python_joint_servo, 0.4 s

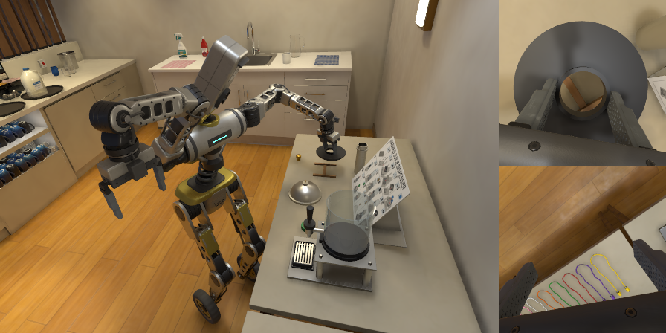R joints 142 -13 98 80 41 103 105, 345 -429 515, 0 0 -100, -10 100 0, 110. L joints 91 111 -106 108 -110 72 78, 250 593 135, 6 25 -97, 97 -23 0, 58. Torso joints 421. Base. Camera 933 -606 941, -62 56 -55, 71 70 -8
right.servo_j([2.473, -0.228, 1.706, 1.396, 0.714, 1.795, 1.837])
right.gripper.move(0.110)
left.servo_j([1.591, 1.941, -1.849, 1.877, -1.922, 1.263, 1.357])
left.gripper.move(0.058)
torso.move(0.421)
base.move(0.000, 0.000, 0.000)

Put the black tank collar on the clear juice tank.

right.servo_j([2.474, -0.226, 1.705, 1.392, 0.713, 1.798, 1.838])
left.servo_j([1.602, 1.782, -1.738, 2.003, -1.895, 1.402, 1.394])
left.gripper.move(0.048)
torso.move(0.420)
